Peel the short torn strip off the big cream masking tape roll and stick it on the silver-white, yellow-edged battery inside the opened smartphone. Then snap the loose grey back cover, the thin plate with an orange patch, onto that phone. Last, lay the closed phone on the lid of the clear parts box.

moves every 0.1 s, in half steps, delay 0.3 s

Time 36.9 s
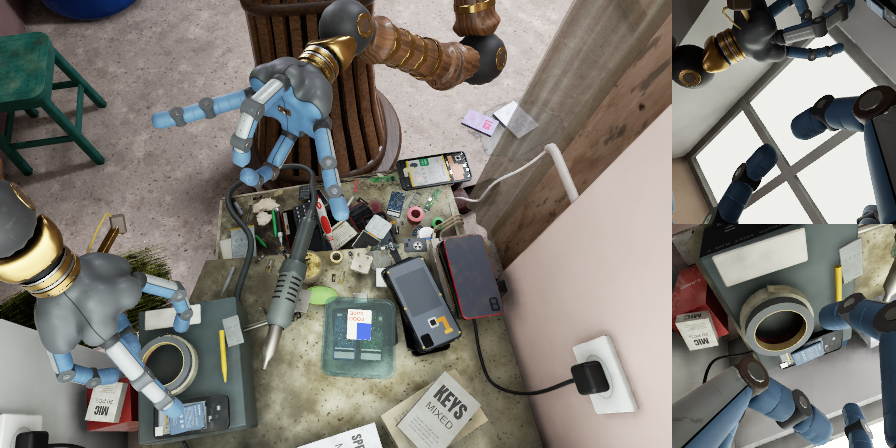C567 R431669274524593471558463428055t500535622i555500679m500609679r445500679e356606381 L468633325451500413500600500024t500522663i643500660m500478663r359500662e574695431

Rt500500499e508486498 Lr494500494e493476529
Re510486497 Le493474529
Re510486497 Le493474529
Re510486497 Le493474527
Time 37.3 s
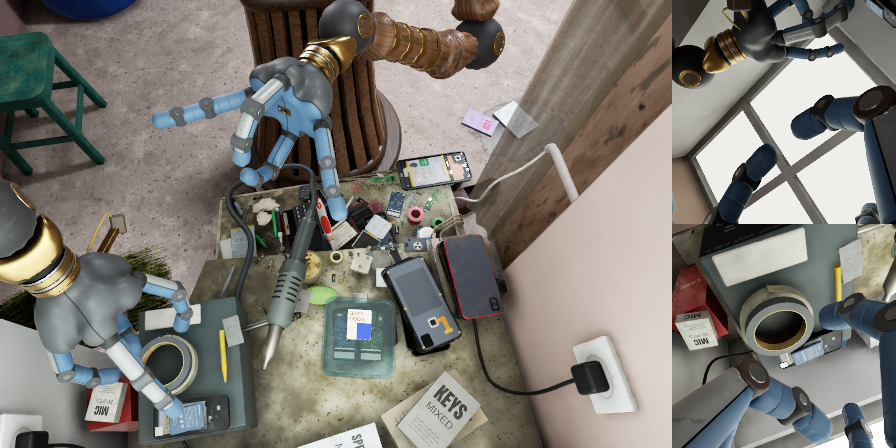C567 R431669274524593471558463428055t500535622i555500679m500609679r445500679e356602382 L468633325451500413500600500024t500522663i643500660m500478663r361500664e573691438

Rt500500502e510486497 Le492472525
Rt500500501e510484497 Le492472525
Rt500500499e510484497 Le494470522
Re510484497 Le494470522
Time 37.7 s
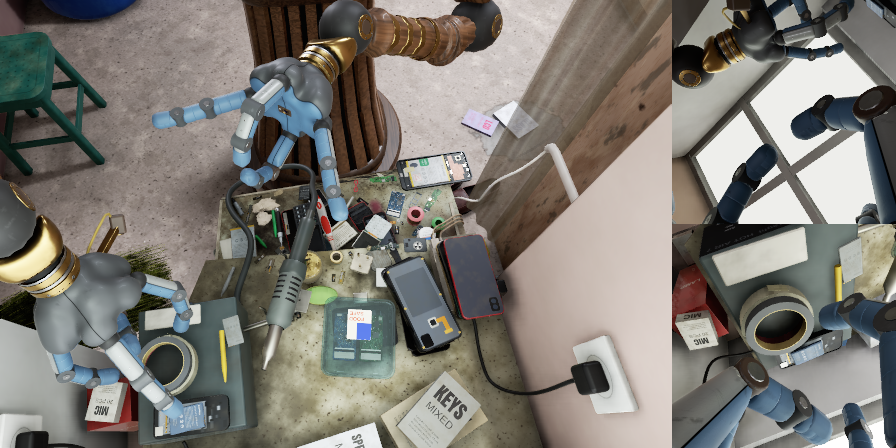C567 R431669274524593471558463428055t500535622i555500679m500609679r445500679e357598382 L468634325451500413500600500024t500522663i643500660m500478663r360500663e571686446

Re512486497 Le494468522
Re512484497 Le493466521
Re512482497 Le495466520
Rt500500502e512484497 Le495466518
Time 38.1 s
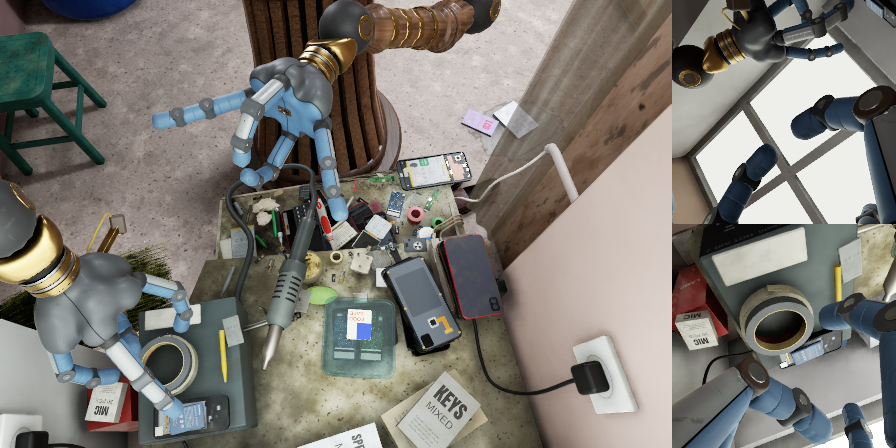C567 R431669274524593471558463428055t500535622i555500679m500609679r445500679e358594382 L468633325451500413500600500024t500522663i643500660m500478663r360500663e569680452

Rt500500501e512484497 Le494466516
Rt500500499e514484496 Le495466514
Re514484498 Le495466514
Re514484498 Le495464514
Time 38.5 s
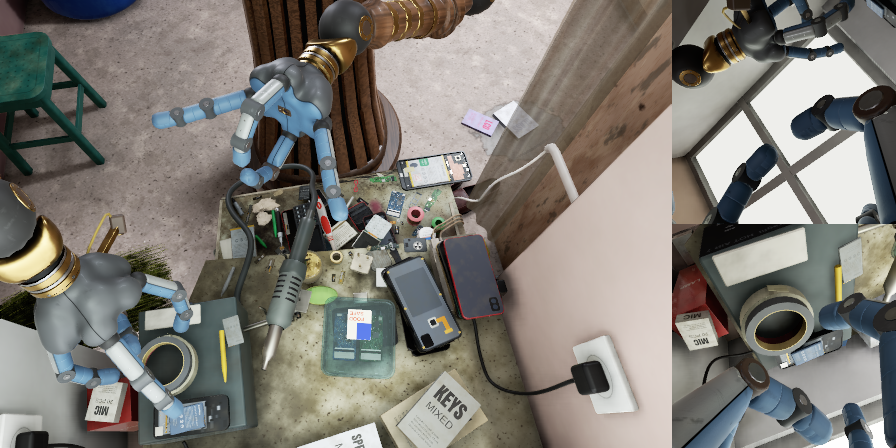C567 R431669274524593471558463428055t500535622i555500679m500609679r445500679e359590382 L468634325451500413500600500024t500522663i643500660m500478663r360500663e568673458

Re514484498 Le495462512
Rt500500501e516482498 L501498504e495462512
Rt500500502e516482498 Le493462512
Rt500500501e516482498 Le493464512
